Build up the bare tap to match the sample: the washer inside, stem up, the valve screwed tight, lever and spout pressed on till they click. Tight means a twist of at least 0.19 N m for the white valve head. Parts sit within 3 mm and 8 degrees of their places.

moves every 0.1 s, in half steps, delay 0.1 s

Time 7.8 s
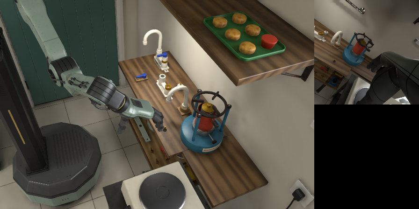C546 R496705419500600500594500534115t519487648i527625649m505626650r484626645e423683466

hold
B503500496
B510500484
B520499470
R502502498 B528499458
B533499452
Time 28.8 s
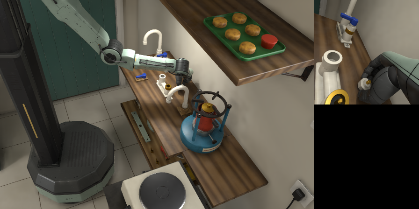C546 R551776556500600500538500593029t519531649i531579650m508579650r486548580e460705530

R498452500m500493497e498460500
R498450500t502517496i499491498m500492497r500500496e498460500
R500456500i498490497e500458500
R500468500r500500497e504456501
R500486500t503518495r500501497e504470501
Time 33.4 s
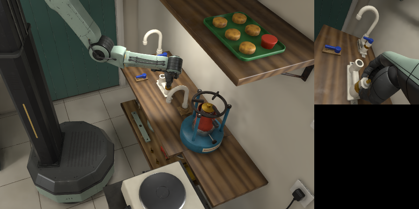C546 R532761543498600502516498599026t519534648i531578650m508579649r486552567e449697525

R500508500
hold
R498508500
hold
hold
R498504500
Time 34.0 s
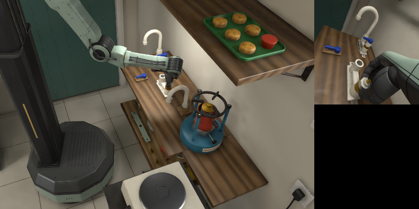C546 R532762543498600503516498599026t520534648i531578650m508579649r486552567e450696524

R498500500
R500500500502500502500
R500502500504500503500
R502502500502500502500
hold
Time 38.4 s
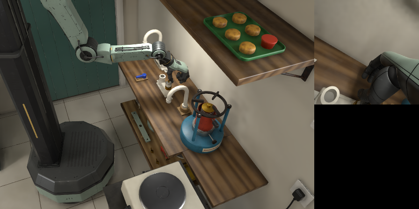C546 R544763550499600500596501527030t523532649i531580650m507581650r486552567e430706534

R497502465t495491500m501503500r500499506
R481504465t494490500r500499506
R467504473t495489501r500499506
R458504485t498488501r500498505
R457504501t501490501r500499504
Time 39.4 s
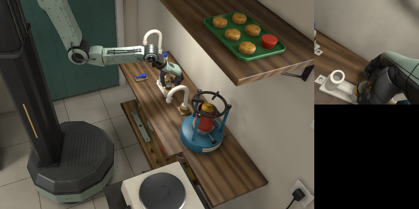C546 R534763546500600500596500527047t518520649i531586650m508586650r486548579e421709533

R529500527t502508500
R538500514t501510500
R543500499t499510499
R539498481t497509499
R529498469t495506499
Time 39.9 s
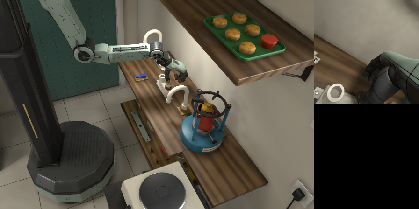C546 R542763551499600500596501527041t524526649i531586650m508586650r486548579e428707534

R512500462t494502499
R498500459t494498500
R481502463t496495500
R470502475t498493501
R462504488t500491501
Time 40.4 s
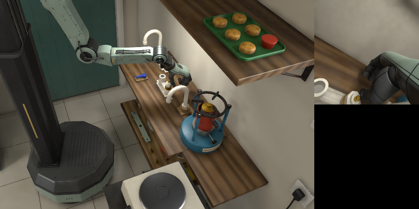C546 R544763542500600500596500527032t517535647i531586650m508586650r486548579e430706532

R459504502t502490502
R464504515t503491501
R472502529t505493501
R486500536t507497501
R502500539t507500501
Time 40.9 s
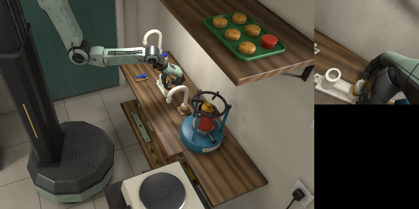C546 R535763543500600500596500527045t515522649i531586650m508586650r486548579e421708532

R519500535t504503500
R530500525t502505500
R534500511t500506499
R539500498t499507499
R536500485t497508499
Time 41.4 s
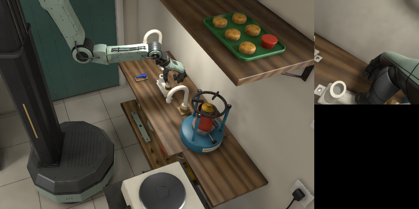C546 R540763551499600500596501527047t524520650i531586650m508586650r486548579e426707534

R528498471t494507499
R512500460t492503500
R496502458t492500500
R479504463t493496500
R467504473t496494500
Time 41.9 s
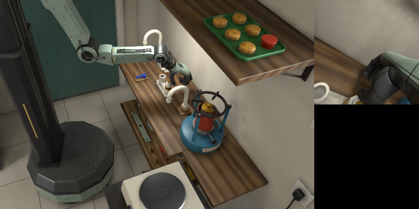C546 R546763544500600500596500527034t520533648i531586650m508586650r486548579e432705533

R460504486t498492501
R457504499t501491501
R462504515t503491501
R470504524t505493501
R483502521t506496501
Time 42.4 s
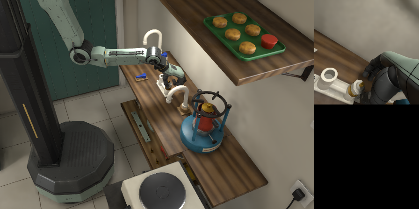C546 R537763541500600500596500527042t513525648i531586650m508586650r486548579e423708532

Rt507500501
Rt505503501
Rt503504500
R500500502t502504500
R501500516t501505499
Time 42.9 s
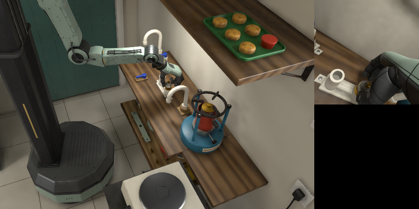C546 R535764544500600500596500527046t521521650i531586650m508586650r486548579e421709533

R506500532t501505499
R518500532t500506499
R530500525t500507499
R538500514t499508499
R541500498t498508499
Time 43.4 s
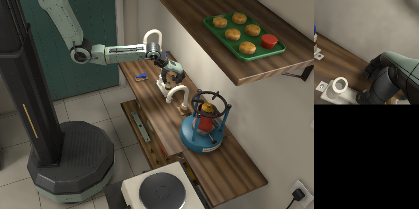C546 R537764550500600500596500527045t522522649i531586650m508586650r486548579e424708534

R536498483t497507499
R527498469t495504499
R512502462t494501500
R498502461t494497500
R481502465t496496501
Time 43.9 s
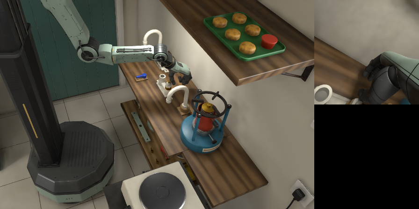C546 R546764546500600500596500527034t520533648i531586650m508586650r486548579e432705533

R469502473t498493501
R462504488t500492501
R461502502t502492501
R466502515t503493501
R472502525t505495501
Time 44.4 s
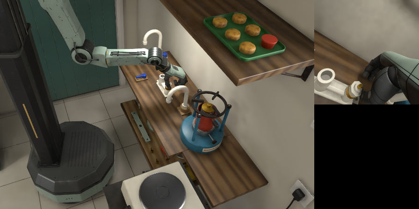C546 R538764540500600500596500527039t514528648i531586650m508586650r486548579e424708532

R483502521t507497501
Rt507500501
Rt505502500
Rt501503500
Rt499503499i500498500m500499500
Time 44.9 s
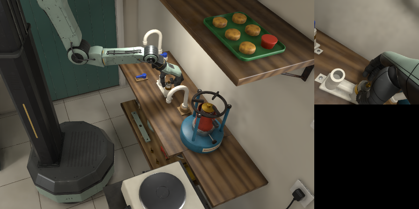C546 R534764544500600500596500527045t521522649i531586650m508586650r486548579e421709533

R496498499500504500500i500494500m500495500
R492498498500506500500
R490498498500506500500t499501500i500494500m500495500
R490498498500508500500i500494500m500495500
R492500498500510500500i500494500m500495500
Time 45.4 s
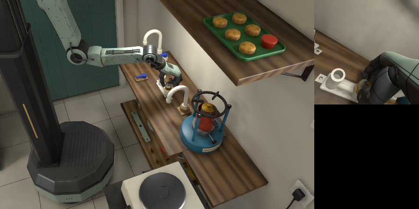C546 R533764544500600500597500524037t520524649i531580650m508581650r486548579e419709533

R498500500500514500500i500494500m500499500
R500500500498522500500t500509499i499496499m500497499r500500499
R498500500498532500500t501520496i499491497m499492497r500500497
R496500497500544500500t502530491i498487494m499487494r500500496
R496500497500550500500t503528491i498485494m499485493
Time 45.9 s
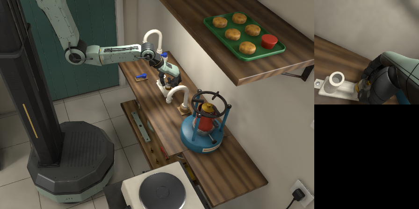C546 R533763544500600500600500505028t520531648i531576650m508579650r486548578e416710534

R498500498500554500500t503529491i497482494m499482493r500500497
R498498498500556500500r500500497
R498498498498558502500t506528491r500500497
R498500498498562502500r500501497
R498500498500566502500t509528491r500501497
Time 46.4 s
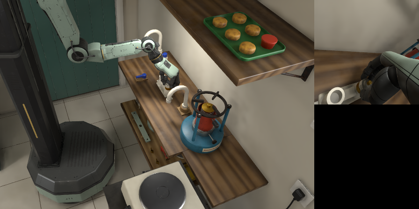C546 R533764544500600500590500456024t515533648i532574650m508578650r487548573e419709537

R498500498500562502500
R498500498498554502500t512529491r500501497
R496500497498544502500t516529491i496486495
R496498497500536502500t520529491m499481492r500501498
R495498497500526502500t523529491r500502499
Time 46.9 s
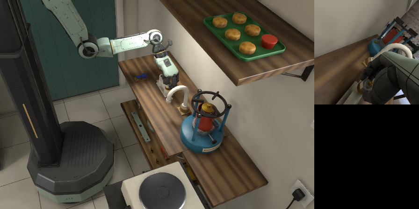C546 R533764544501600500557499418022t507534647i532571649m508579650r486550569e429706543

hold
Rt525530490i496486494
hold
Rt523529491m499482492
R498498500500498502500t513514498i498493498m499491497
R498498500500490502500t499500500i500499500m499500500
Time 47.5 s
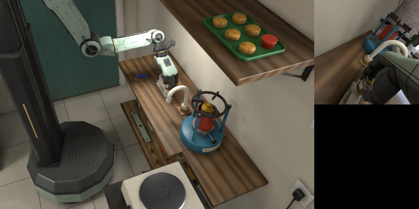C546 R533764544500600499549499413022t508534647i532572649m508578650r486552568e432705544

R498498500502484500500t500499500i500501500m500501500
R498500500502480500500
R498500500500478500500t500500499i499500500m500501500
R500500500500478500500t500499500i499500500m500502500
R500486500500484500500t501495500i500505500m500505500r500499501
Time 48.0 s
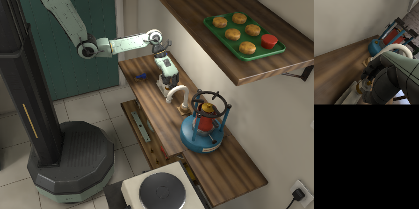C546 R533763544500600500563500422027t508531647i533575650m508580650r486552568e427706542

R500464500500492500500t507491501i500512499m500508499r500498505
R493448505500486500500t509493501i499514499r500499506
R485442515500468500500t508498502i498508500m500503500r500499506
R475448521500454500500t505501501r500499506
R472460525500446502500i499499501r500498505
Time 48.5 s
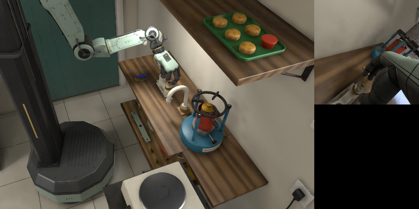C546 R531753545500600500576499436046t516523648i531589649m508588649r486550574e423708540

R470472526500442502500t502501500r500499504
R470482526502440500500i500499500
R470488526502440500500t501500500
R470494526502440500500r500500501
R470500526502440500500
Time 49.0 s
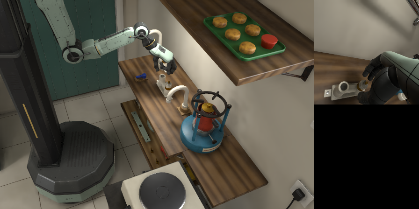C546 R523746552500600499599500485043t519525649i531587650m508587650r487549579e411710536

R472506527502440500500
R472512527502440500500
R470516526502440502500
R468520526502440502500
R470524528502440500500
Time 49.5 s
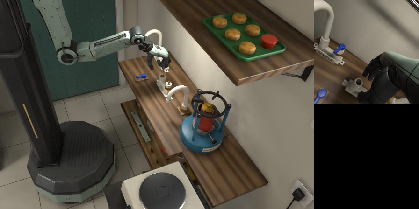C546 R515747560500600499591500542043t519525649i531587650m508587650r487549580e407711534

R470528528502440500500
R470532526502440502500
R470534526502440502500
R472536527500440502500
R472536527500440502500
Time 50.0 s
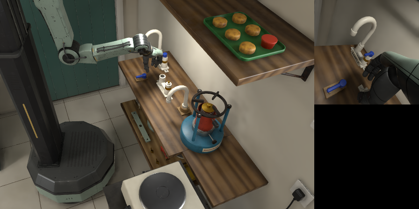C546 R506755568501600500553500585043t519525649i531587650m508587650r487549580e409711534

R470536526502442502500
R475532523502450502500
R480526518502462502500
R488514510500478502500
R495506503500492502500
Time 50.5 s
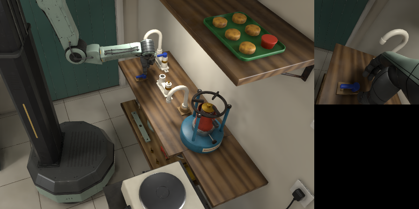C546 R500764574501600500506500600043t519525649i531587650m508587650r487549580e417709535

hold
hold
R498514500t500502500i500498500m500498500
R496530499i500499500
R494538499t501509499i500496500m500495499r500500498
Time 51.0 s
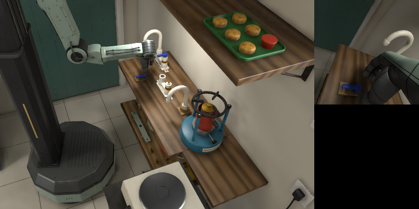C546 R499766575500600500503500600043t519525649i531587650m508587650r487549580e418709535

R498536500t500502500i500498500m500498500r500499500
R498532500t501505499i500497499m500497499r500500499
R500526500t500497500i500501500m500501500r500500501
R500516500i500501500
R500504500t500497501
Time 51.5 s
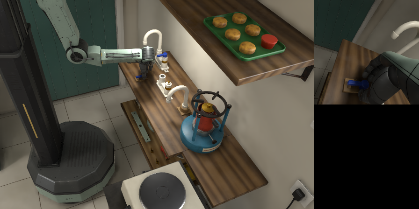C546 R498775575499600500503500600033t520531648i530583649m508583649r487548579e418709535

hold
hold
Rt500502500i500499500m500499500
Rt500505500i500496500m500496500
Rt500506500
Ri500496500m500496500
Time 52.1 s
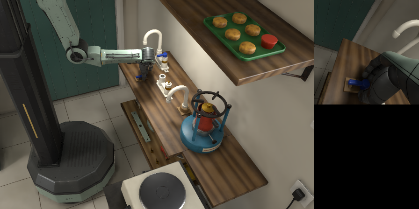C546 R498776575500600500503500600034t520530649i531583650m508583649r487548580e418709535

Rt500504500i500496500m500496500
Rt500504500i500496500m500496500
Rt500504500i500496500m500496500
Rt500504500i500496500m500496500
Rt499500500i500496500m500501500
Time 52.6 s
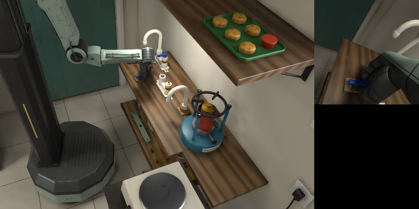C546 R498776575500600500503500600021t520536649i531577650m508577650r487548580e417709535

Rt500501499i500501500m499500500
Rt500509498i500498499m500497499r500500499
Rt502517495i499495498m500493497r500500496
R500496500t501512497m500495498
R500480500t501512497m500494498r500500496
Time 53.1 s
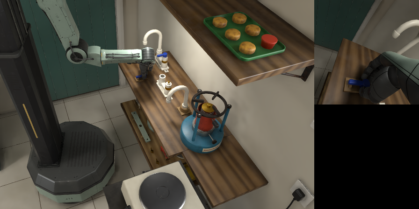C546 R498776574500600500503500600018t520539648i531575650m508576650r487549578e417709535

R502464498t501513496i499493498r500500497
R515458489m500493498r500500497
R530458476t501514496i499492498r500501497
R545458458t501515496m499492497r500501497
R558458447t501516495r500501497
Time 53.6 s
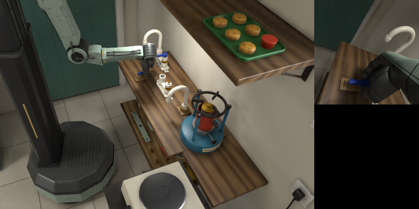C546 R501767572500600500503500600017t520539648i531575650m508576650r487549573e420709535

R565458444t502517494i498491497m499491496r500501497
R563460444t502518494r500501497
R563464442r500501498
R566468440r500501498
R565474442500498500500r500501499
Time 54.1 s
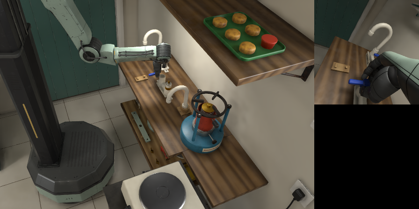C546 R518756556500600500503500600016t520539648i530575650m507575649r486551568e437703531

R558480447
R543488460
R530494474
R515498489
hold
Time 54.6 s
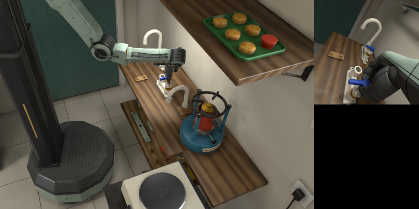C546 R532751544499600501502499600016t520539648i530575649m507575649r486552567e452695525

hold
hold
hold
R498508498498500498500
R498516498
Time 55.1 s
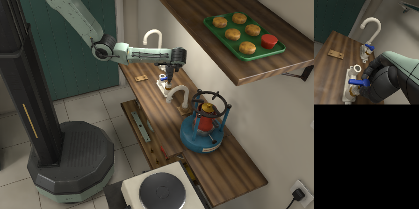C546 R532752543500600500502500600016t520539648i530575649m507575649r486552567e452695525

R498518498
R500514498
R500512500
R500510500
R500508500
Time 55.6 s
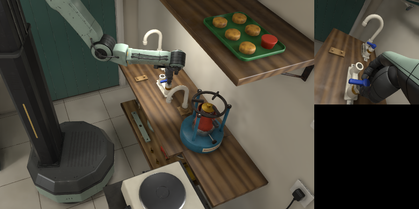C546 R532756543501600500502500600016t520539648i530575649m507575649r486552567e452695525

R500502500
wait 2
R500500500
R500502500t501519494i499490497m500491497
R500506500
R500510500
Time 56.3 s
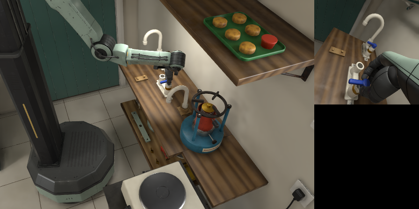C546 R532756543501600500502500600016t520539648i530575649m507575649r486552567e451695525

R500512500
R500514500
R500518500
R500520500
hold
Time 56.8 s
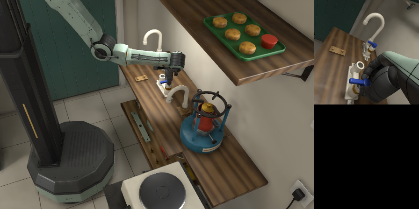C546 R532758543501600500502500600015t520540648i531574649m507574649r486552567e452695525

R500518500
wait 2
R500512500
R500506500
R500500500
R500496500
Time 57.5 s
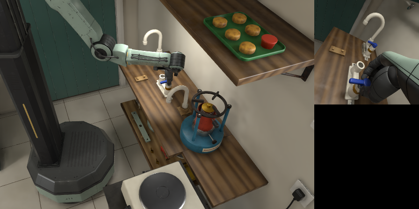C546 R532758543501600500502500600015t520540648i531574649m507574649r486552567e452695525

R500494500
R500494500
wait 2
Rt501510497i499496499m500496498
R500496500t499500500i500499500m500499500
R500498500t500499500i500501500m500501500
hold
R500500500t500500499i500501500m500501500
R500498500t500499500i500501500m500501500
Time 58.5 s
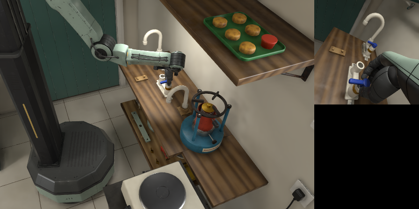C546 R532757543501600500502500600019t520538648i531576650m507576650r486552567e452695525

R500478500t500495500i500505500m500505500r500500501
R501454496t500489500i499510499m500510499r500498506
R511438476500504500500t500488500i499512500m500512500r500497508
R524430454500508500500i499508500m501507500r500497508
R531424441500508500500i500502501r500499506
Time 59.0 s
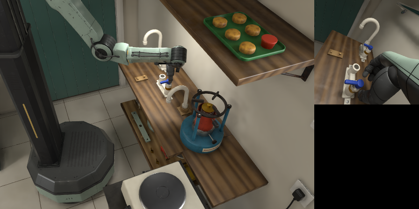C546 R534746539501600499504501600041t520527648i531587649m508587649r487549574e452695524

R530422437500510502500r500500504
R532424435500510502500i500499500r500500503
R538432434500510502500
R549456433500510502500
R557482434500510500500
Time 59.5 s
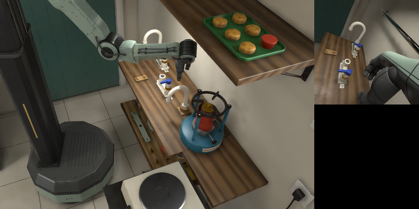C546 R544726521500600500513500599044t520524648i531587650m508588649r487548579e462686515

R547502449500508500500
R533510468
R515508487
hold
R500500502
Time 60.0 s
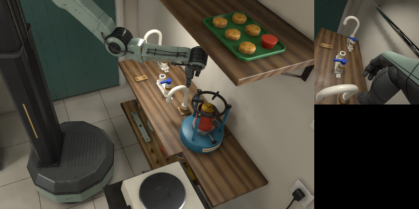C546 R553727511500600500518500598044t520524648i531587650m508588649r487548579e471675508

hold
R502504500t500501500i500499500m500499500
R502524500500502500500t500504500i500496500m500496500
R502544500t500505500i500498500m500498500
R500554500t499500500i501500500
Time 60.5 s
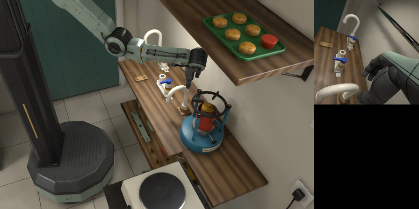C546 R553731511500600500519500598040t520527648i530585650m508586649r487548579e471675508

R502556500t500501500i500499500m500498500
R502554500t500505499i500496499m500497499r500500499
R500548500t500500501i500499500m500499500r500500501
R500542500t500501500i500499500m500499500r500501500
R500536500t500506499i500497500m500496500r500501498
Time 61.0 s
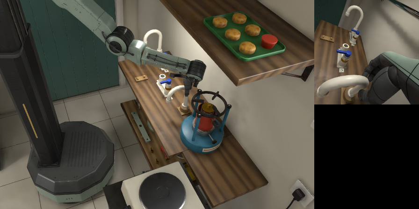C546 R553745511500600500518500598035t520529648i531583649m508584649r487548580e473673508

R500522500t500499500i500500501m500500501r500501500
Rt500498500r500499501
hold
Ri500501500m500501500
Rt500501501i500496500m500497500
Rt500504501i500493500m500494500
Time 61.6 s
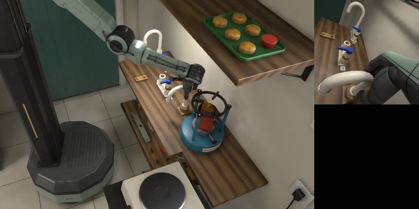C546 R553749511500600500519500598036t519529648i531583650m508584650r487548580e473672507

R498500502
Rt500506500i500493500m500494500
Rt500506500i500493500m500494500
Rt500506499i500493499m500494499
Rt500506499i500493499m500494499
